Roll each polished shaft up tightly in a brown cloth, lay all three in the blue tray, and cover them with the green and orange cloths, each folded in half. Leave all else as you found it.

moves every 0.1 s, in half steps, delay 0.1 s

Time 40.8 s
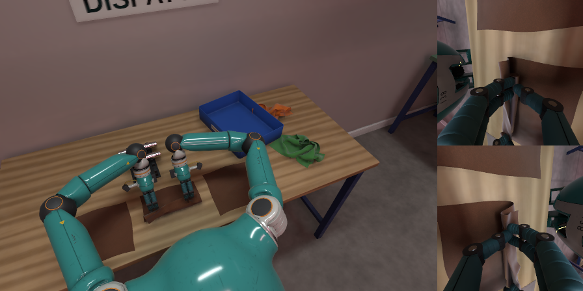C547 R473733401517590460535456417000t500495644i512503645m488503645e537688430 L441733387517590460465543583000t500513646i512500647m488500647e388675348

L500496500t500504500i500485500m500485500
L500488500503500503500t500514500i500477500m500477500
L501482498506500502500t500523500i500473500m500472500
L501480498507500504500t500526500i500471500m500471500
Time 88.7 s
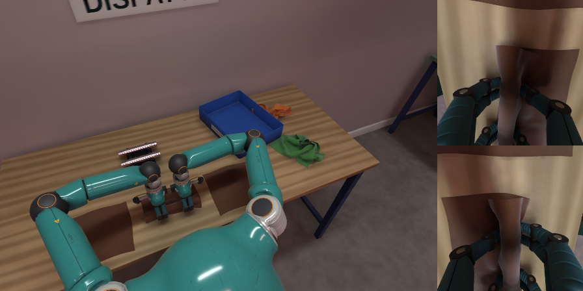C547 R470739397503600493539492408025t500479645i512521646m488521647e537685430 L447740387503600493462508592026t500523645i512480647m488479647e387668346

R499494502488500495500 L500492503487500494500
R497494503488500495500 L500492503487500494500
R497496503488500495500 L500494503487500494500
R499496502488500495500 L502496501487500494500
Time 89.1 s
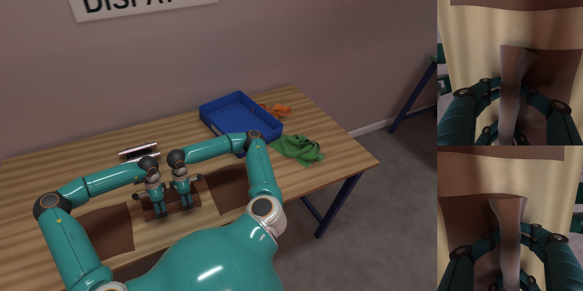C547 R470738397507598484539482410025t500479645i512521646m488521647e537686430 L447739387507598484462518591026t500523645i512480647m488479647e388669347

R499496502488502495500 L502496501488500495500
R497498500488502495500 L500498503490500494500
R497498500491500495500 L500498503491500495500
R499498502494500498500 L502498501493498496500
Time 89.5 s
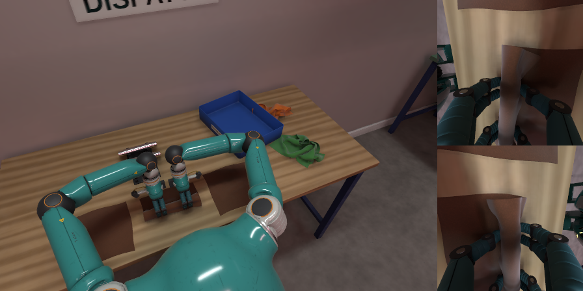C547 R470738397511596475537473411025t500479645i512521646m488521647e536687430 L447739387511596475463527589026t500523645i512480647m488479647e389672349

hold
hold
R498496499500500500500
hold
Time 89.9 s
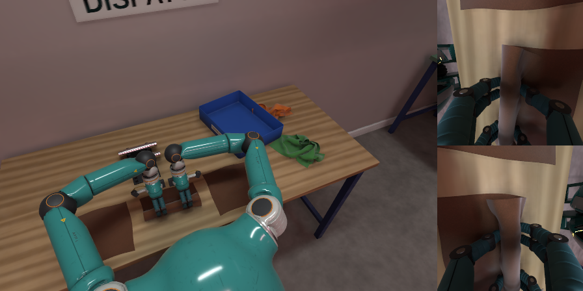C547 R470738397512595473537470412025t500479645i512521646m488521647e536687430 L447738387512596473463529588026t500523645i512480647m488479647e389672349

hold
hold
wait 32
R497498500498500499500 L500496500496500499500
R497498500494500498500 L502498501493500496500
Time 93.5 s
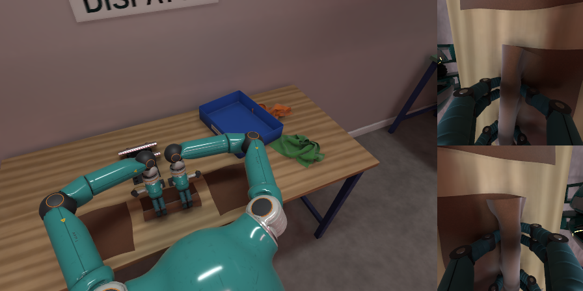C547 R470738397512595472538470412025t500479644i512521646m488521647e536687430 L447738387512595473463530588026t500523645i512480647m488479647e389672349

R499500502493502496500 L502500501491500495500
R499500502490502496500 L502500501490500496500
R499500502 L502500501
R497500503 L500500503
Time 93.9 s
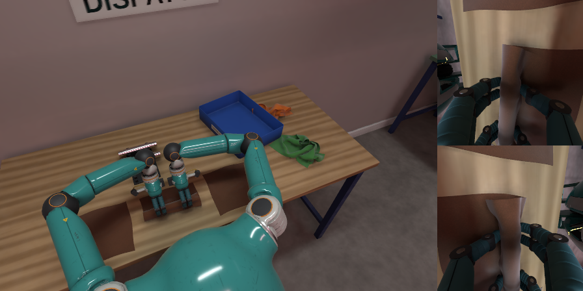C547 R470738397514593466536463414025t500479644i512521646m488521647e535689430 L447739388514593466464537586026t500523645i512480647m488479647e391674350

R497500503506500502500 L500500503506500502500
R497502503512500505500 L500502503512500505500
R497502503514500505500 L500500503514500505500e494484495
R497502503514502505500 L500500503514500505500
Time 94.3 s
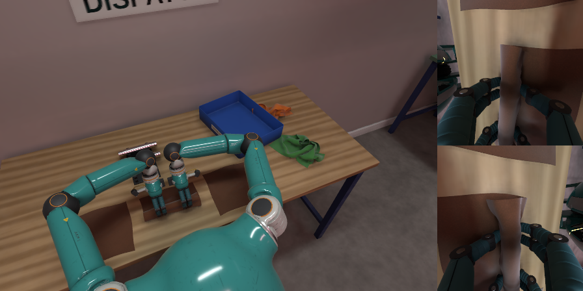C547 R470739398513594470537467413025t500479644i512521646m488521647e535688430 L447740388513595470463533587026t500523645i512480647m488479647e390673350

R497504503513502506500 L500502503513500506500
R497504503513500506500 L500502503513498506500
R499502502513500506500e503488500 L500502503512498505500
R499502502512500505500m500474489 L500500503510500504500
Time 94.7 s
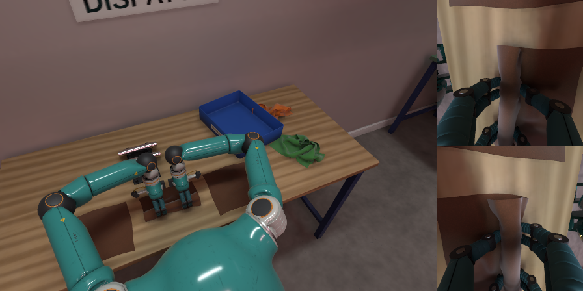C547 R469739399509598480538478410024t500480644i512521646m488521647e536687430 L446740389508598481462521590026t500523645i512480647m488479647e388670348

R497502503510500504500 L499500504507500504500
R499502502507500504500i500475490 L500500503507498504500
L500500503
R498502499502502501500
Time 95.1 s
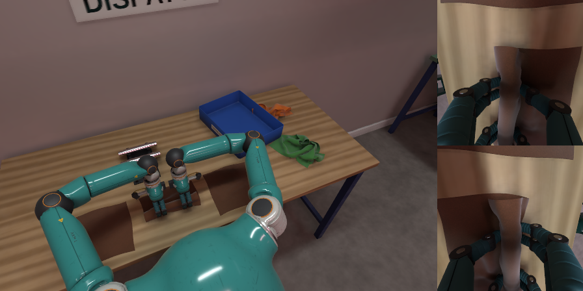C547 R469740399506599486539485409024t500480644i512521646m488521647e537686430 L446741389506599486462515591026t500523645i512480647m488479647e388669348

hold
hold
hold
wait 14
R500500500502500501500t500524489i500478492m500478491 Lt500472487i500522491m500524490
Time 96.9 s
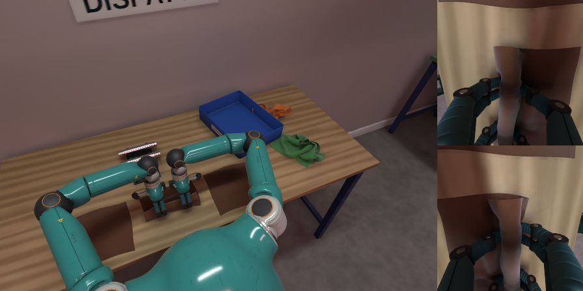C547 R469740399506599487538486409024t500480644i512521646m488521647e537686430 L446741389506599487462514591026t500522645i512480647m488479647e388669347

Rt500511496i500490497m500489496 L502498501502500501500t500486495i500510496m500512496
R498500499503500500500t500497501i500501500m500501499 L500498500504500501500t500501500i500498499m500499499
R498500499503500500500t500493502i500505500m500505500 Lt500505501i500494500m500495500
R500500500502500501500t500492502i500505500m500505500 L500498500t500505501i500493500
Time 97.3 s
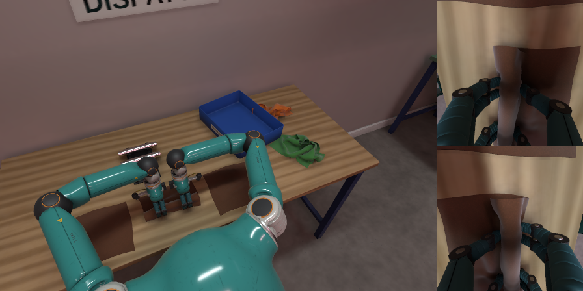C547 R469740399505599489539488409030t500477645i512524647m488523647e536685430 L446740390505599489462512592030t500524645i512478646m488476647e388669347

Rt500493501m500504500 Lt500505500m500496499
Rt500493501m500502500 Lt500502500i500498500m500498500
Ri500500499
Rt500490501i500503500m500503500 Lt500504500i500496500m500496500
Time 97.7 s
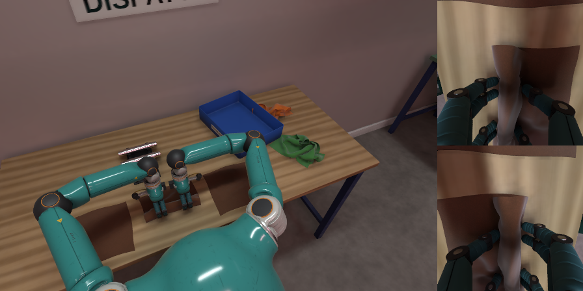C547 R469739399505599489539488409037t500473645i512527647m488527647e537685430 L446740390505599489462512592038t500528646i512473647m488473647e388669347

R499502502503500500500t500480500i500512500m500512500 L500498500502500501500t500512500i500488500m500488500
R500500500504500501500t500469499i500520501m500520500 L500496500503500503500t500520500i500480500m500480500
R502498501504500501500t500460496i500525500m500526500 L500494500506500502500t500525500i500474500m500474500
R502496501504500501500t500462494i500521500m500522500 L500494500506500502500t500521500i500479500m500479500
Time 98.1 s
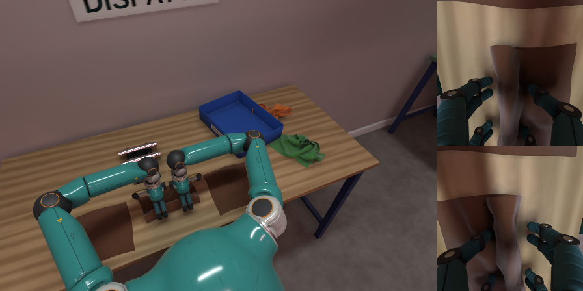C547 R469739399504600491539491408081t500446645i512544647m488544647e537685430 L446740389504600491462510592074t500546646i512455647m488455647e388668347

R500494500506500502500t500485498 L500494500506500502500
R500492500507500504500t500496500m500506499 L500494500506500502500
R500490500507500504500t500506502 L501492498506500502500
R501490498506500502500t500510503 L500492497507500504500
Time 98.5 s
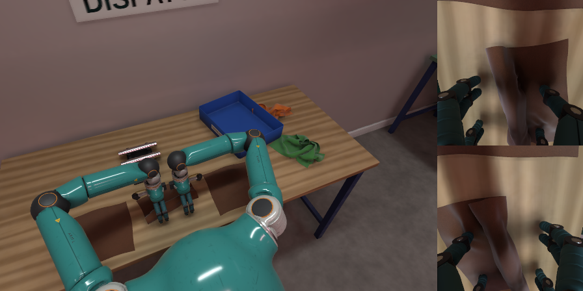C547 R469738399502600496539496408109t500432643i512557647m488558647e537684430 L446738389502600496462505592099t500559646i512443647m488443647e387666346

R500492500507500504500 L498490499507500504500
R500492500509500502500t500506502 L500490500507498504500
R500490500509500502500 L502490501509500502500
R500488500507500504500 L500490500509500502500
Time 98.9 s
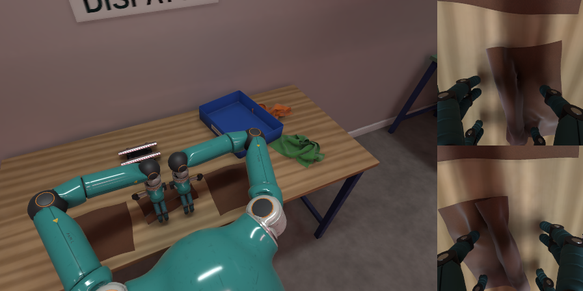C547 R469736399499600502539502408101t500440646i512557647m488558646e536682430 L446736390499600502461498592099t500559646i512443647m488443647e387664345

R499488502507500504500t500501500 L499488502509500505500
R499488504509500502500 L499486504509500505500
R499488504510500504500 L499488504509500502500
R498488506509500505500 L498488506509500502500
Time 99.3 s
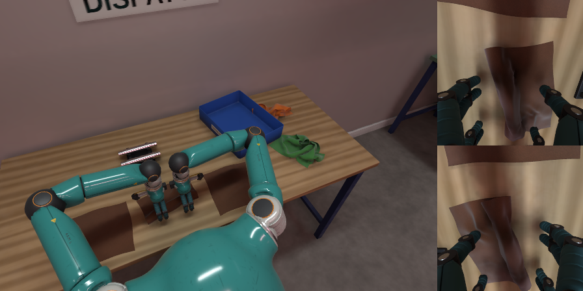C547 R469733400497600508539508408100t500441646i512557647m488558646e536680430 L446734390497600508461492592099t500559646i512443647m488443647e387662344

R498490506507500504500 L498490506507500504500
R498492506507500504500 L498492506509500505500
R496496507509500502500 L496496507509500505500
R496496507509500502500 L496496507507500504500
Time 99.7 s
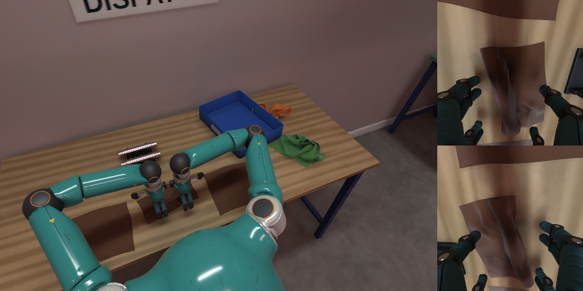C547 R468731402494599515538516409100t500441646i512557647m488558646e536679430 L445732392494599515462484591099t500559646i512443647m488443647e387659344

R496498507507500504500 L496498507509500502500
R496498510507500504500 L496498507509500502500
R496498510507500504500 L496498510506500502500
R496496510507500504500 L495498512506500502500
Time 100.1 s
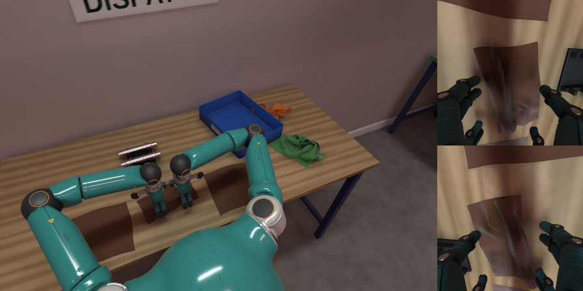C547 R467731404492598520538521410100t500441646i512557647m488558646e536678430 L445731393492598520462479590099t500559646i512443647m488443647e386659343

R496498510506500502500 L495498512506500502500
R495500509506500502500 L495498509506500502500
R495500509504500501500 L495500509506500502500
R496500507504500501500 L496500507
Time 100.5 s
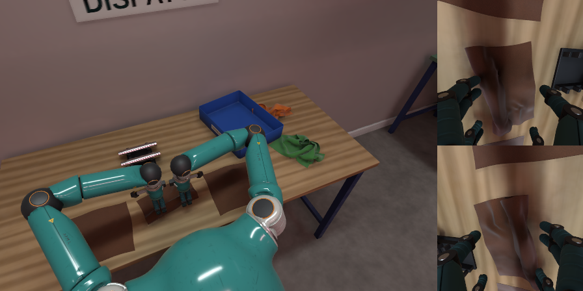C547 R466730406490597524537526411100t500441646i512557647m488558646e536678430 L444731396490597524463474589099t500559646i512443647m488443647e387659343

R498500506 L499500504502500501500
hold
hold
hold
R499500502500496500500 L498500499500496500500
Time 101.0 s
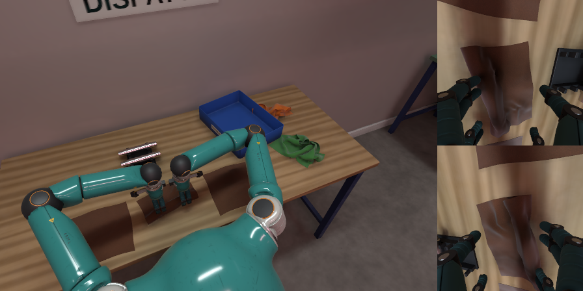C547 R466730407489596526537528411100t500441646i512557647m488558646e536678430 L443731397489596525463473589099t500559646i512443647m488443647e387659343

R495500503500492500500 L500500497500492500500e504492501
R493500505500492500500 L498500496500490500500
R493500505500490500500 L498500496500490500500
R493500505500490500500 L497500497500490500500
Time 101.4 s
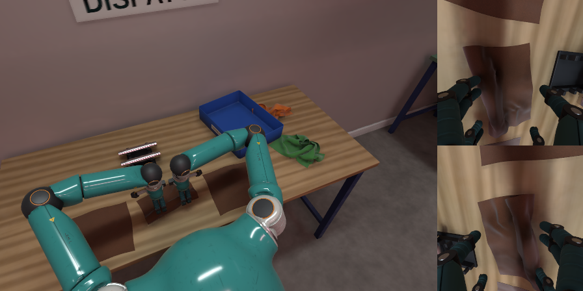C547 R465730407488596525542528414100t500441646i512557647m488558646e536678430 L443731396488596525458473586099t500559646i512443647m488443647e387658343

R493500505500490500500 L498500499500490500500
R495500506500490500500 L497500497500490500500
R495500506500490500500 L497502497500488500500
R493502505500490500500 L498502499500488500500
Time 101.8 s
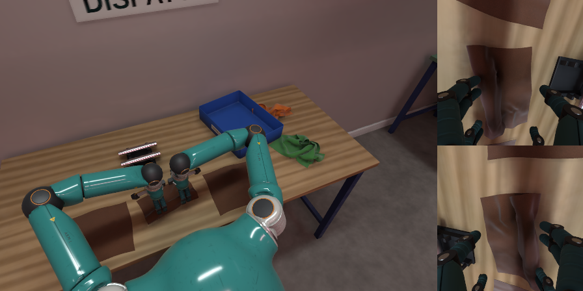C547 R463730409486596524549528417100t500441646i512557647m488558646e537678430 L442731396486596524451473583099t500559646i512443647m488443647e388657344

R495502506500488500500 L498500499500488500500
R495502506500488500500 L498500499500488500500
R493500508500490500500 L500502500500488500500
R493502508500492500500 L499504502
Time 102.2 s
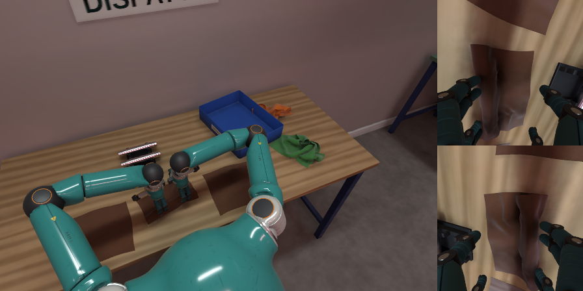C547 R462730410484596523555528421100t500441646i512557647m488558646e538678430 L442731395484596522444473578099t500559646i512443647m488443647e389658345

R495504506 L496504505
R495506506500498500500 L495506506
R495506506 L493504508
R495502509 L493502508
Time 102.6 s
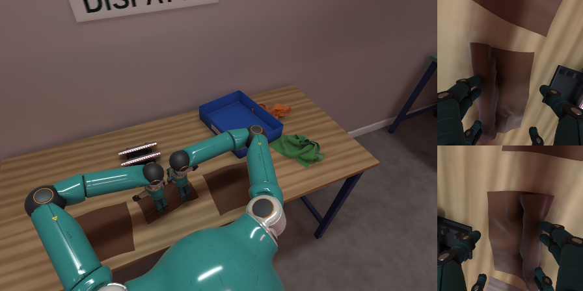C547 R461731411484596522558527423100t500441646i512558647m488558646e538679430 L441732396484596522442473577100t500559646i512443647m488442647e388658345

R495500509 L493498508
R493496508 L493496508498500499500
R493496508497500500500 L495496509
R493496508 L495498509
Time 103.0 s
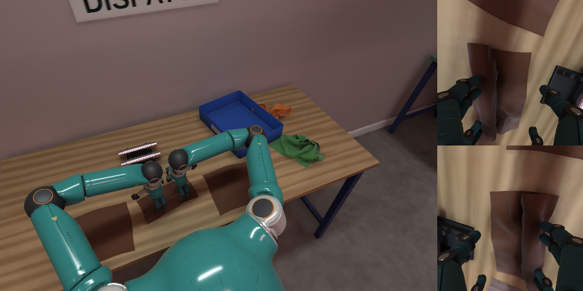C547 R460731413484596522558527423100t500441646i512558647m488558646e537679430 L440732398484596521442474577100t500559646i512443647m488442647e388659344

R493498508 L495498509
R493498508 L493498508
R495498509 L493498508498500499500
R495498509498500499500 L493498508
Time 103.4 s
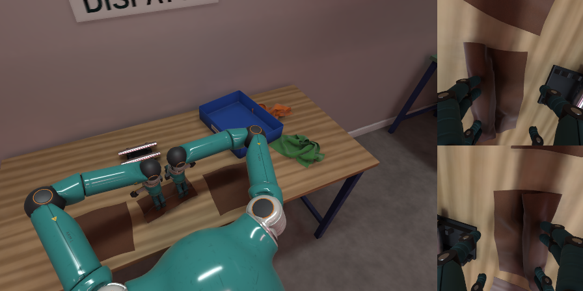C547 R458731415484597521558526423100t500441646i512558647m488558646e537679430 L439731400485597521442474577100t500559646i512443647m488442647e388659344

R493500508 L493498508
R493500508 L495500506
R493500508 L495500506498500499500
R493500508 L496500507
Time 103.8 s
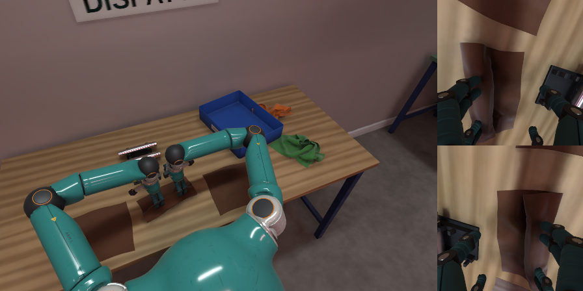C547 R457730416485597520558525423100t500441646i512558647m488558646e536679430 L437731401485597521442475577100t500559646i512443647m488442647e388659344

R493500508498500499500e496492499 L495500509
R496500507i500499500 L495500506
R496502507 L495500506
R496502507 L495500506498500499500
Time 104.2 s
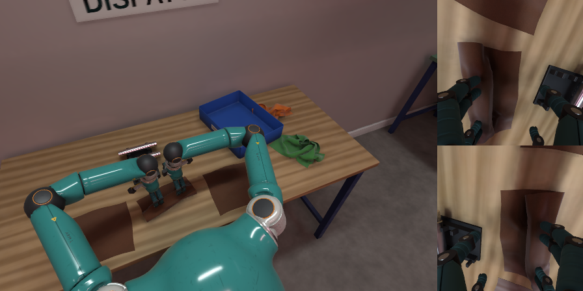C547 R456730418485597519558524422100t500441646i512558647m488558646e535678430 L436731403486597520442475578100t500559646i512443647m488442647e388659344

R495502506 L496500507
R495502506 L495500506
R496502507500500500500 L496500505
hold
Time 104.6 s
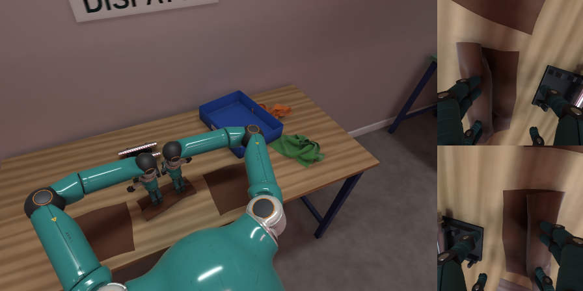C547 R455730419486597519558524422100t500441646i512558646m488558646e534678430 L435731404486597519442476578100t500559646i512443647m488442647e387660344

hold
R500502500
hold
R500500500
R500494500498500499500 L500492500498500499500
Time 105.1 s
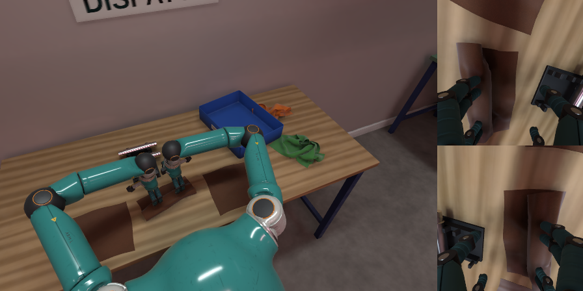C547 R455730419486597518558523422100t500441646i512558646m488558646e534678430 L435731404486597519442476578100t500559646i512443647m488442647e387660344

R501488498497500497500 L500486500496500499500
R501486498497500497500 L501484498494500498500
R503488497497500497500 L504488495495500496500
R504494495495500496500 L505494494495500496500
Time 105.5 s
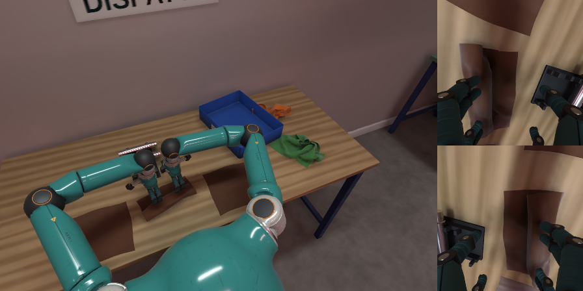C547 R455728419488598516559521422100t500441646i512558647m488558646e534677430 L435728404487598516441479578100t500559646i512443647m488442647e388659344

R505498494495500496500 L505500494495500496500
R508502491495500496500 L508502491495500496500
R511502488495500496500 L509502487495500496500
R512502484495500496500 L512502484495500496500
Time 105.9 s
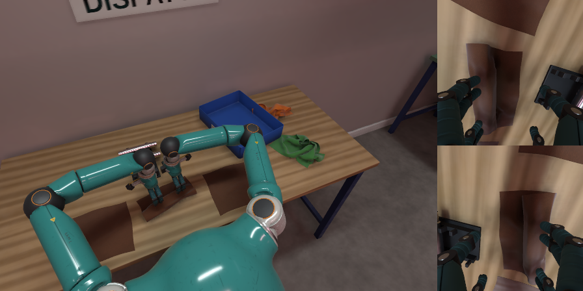C547 R457727417491599513559516421100t500441646i512558647m488558646e534677430 L437728401491599513441484579100t500559646i512443647m488442647e387659344

R513502482495500496500 L512502484494500498500
R513502482494500498500 L513502482493500496500
R513502482494500498500 L515502483494500495500
R512504484494500495500 L512502484495500496500
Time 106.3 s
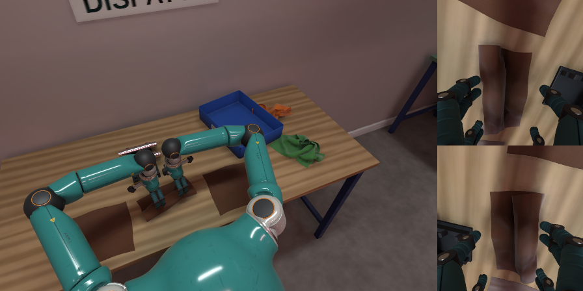C547 R460728413493599509560511421100t500441646i512558647m488558646e535677430 L440728398494599509440489580100t500559646i512443647m488442647e387660344

R510504485494500495500 L512504484495500496500
R510506485495500496500 L510506485495500496500
R511508488495500496500 L509508489495500496500
R509512489495500496500 L509512489494500498500
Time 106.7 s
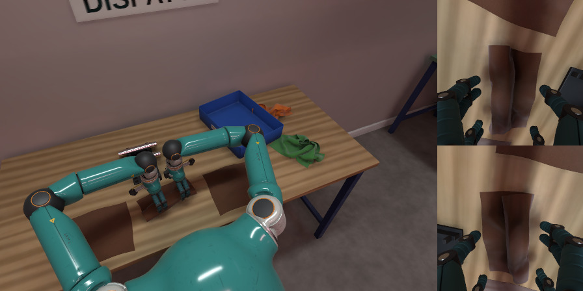C547 R462729410496600505560506420100t500441646i512558647m488558646e535678430 L442729394496600506440493580100t500559646i512443647m488442647e387661344

R509514489495500496500 L509516489494500498500e505500504
R508516488495500496500 L508518488495500496500e499506502
R508518488496500499500 L506516490497500497500e499508502
R506520490494500498500 L505520491495500496500
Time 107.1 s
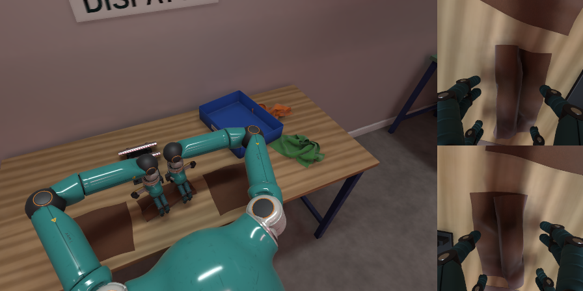C547 R464732407499600502560503420100t500441646i512558647m488558646e535679430 L444733392498600502440497580100t500559646i512443647m488442647e387661345

R505516494497500497500 L507516495497500497500
R505522494 L505522494
R504520495498500499500 L502520494498500499500
R503520497 L502520494
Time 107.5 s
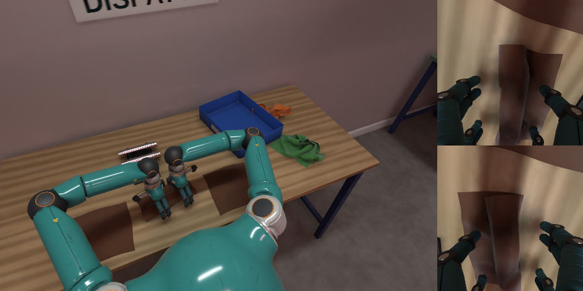C547 R465736406500600500560500420100t500441646i512558647m488558646e535682430 L445737391500600500440500580100t500559646i512443647m488442647e387664345

R503518497 L503518497
R504512495 L505512497
R505506494 L505506494
R505502491 L505504491
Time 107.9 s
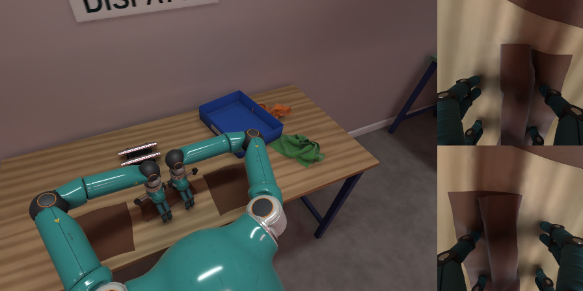C547 R466740405500600500560500420100t500441646i512558647m488558646e536684430 L446740390500600500440500580100t500559646i512443647m488442647e387666346

R508500488 L506502490
R511500488 L509500487
R511500488 L511498488
R506500490 L508500491
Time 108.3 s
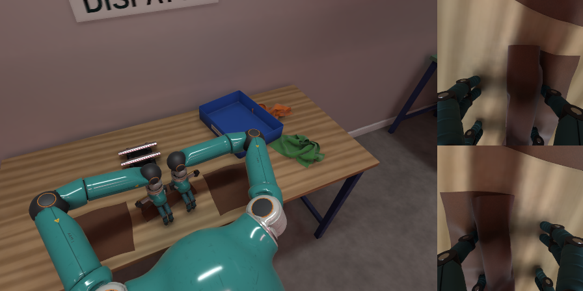C547 R468740402500600500560500420100t500440646i512558647m488558646e537684430 L448740387500600500440500580100t500559646i512443647m488442647e387666346

R504500493 L505500494
R504500495 L504500495
R504500495 L504500495
R504500495 L504500495
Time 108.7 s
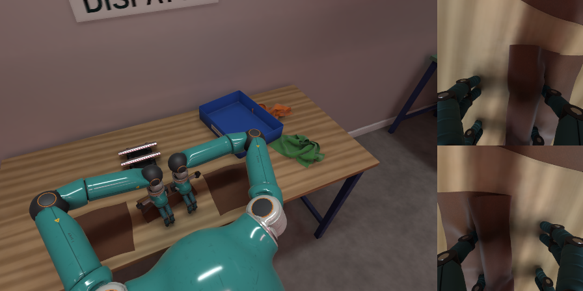C547 R468740401500600500560500420100t500441646i512558647m488558646e537684430 L449740386500600500440500580100t500559646i512443647m488442647e387666346

R504500495 L504500495
R504500495 L504500495
R502500494 L502500494
R502500494 L502500494
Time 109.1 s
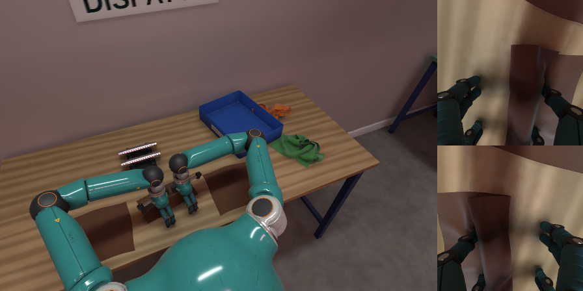C547 R469740400500600500560500420100t500440646i512558647m488558646e537684430 L450740385500600500440500580100t500559646i512443647m488442647e387666346

R504500495 L504500495
R504500495 L504500495
R505500494 L504500495
R505500494 L504500495
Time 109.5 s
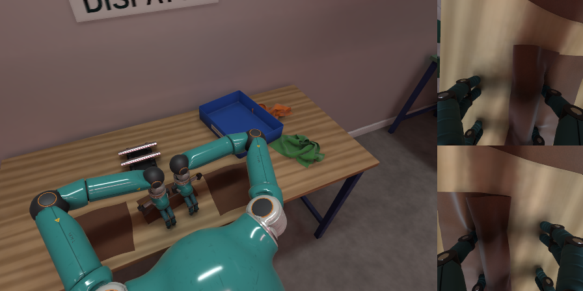C547 R470740399500600500560500420100t500440646i512558647m488558646e538684430 L450740384500600500440500580100t500560646i512443647m488442647e387666346

R505500494 L505500494
R504500495 L505500494
R502500494 L505500494
R504500493 L502500494
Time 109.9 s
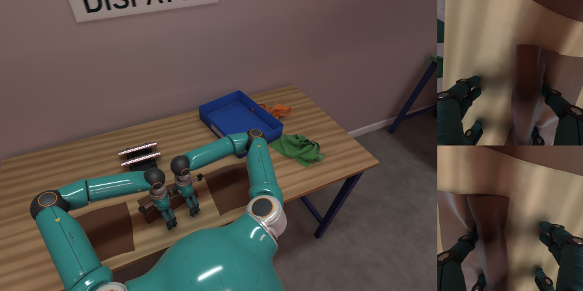C547 R471740398500600500560500420100t500440646i512558647m488558646e538684430 L452740382500600500440500580100t500560646i512443647m488442647e388665346

R505500494 L502500494
R504500495e500492500 L504500495
R504500495 L504500495
R504500495 L504498495
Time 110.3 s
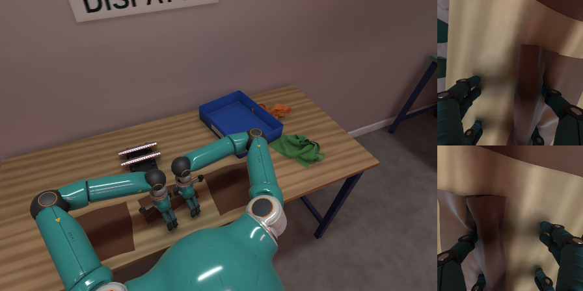C547 R472740397500600500560500420101t500440646i512558647m488558646e538683430 L452741381500600500440500580100t500560646i512443647m488442647e388666346

R504500495 L504498495
R505500494t500501500 L505500494
R505500494 L504500493
R504500495 L502500494
